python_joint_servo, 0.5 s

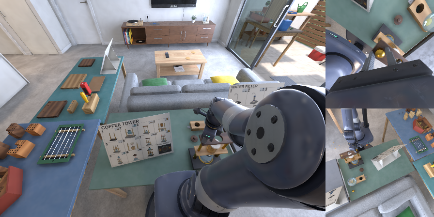R joints 20 4 122 0 54 103, 293 -87 298, 0 -1 -100, 84 -55 0, 34. Torso joints 542. Base. Camera 18 147 845, 66 -5 -75, -8 -100 0
arm.servo_j([0.355, 0.065, 2.131, -0.006, 0.944, 1.801])
arm.gripper.move(0.034)
torso.move(0.542)
base.move(0.000, 0.000, 0.000)

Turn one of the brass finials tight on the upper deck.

arm.servo_j([0.357, 0.068, 2.130, -0.001, 0.943, 0.632])
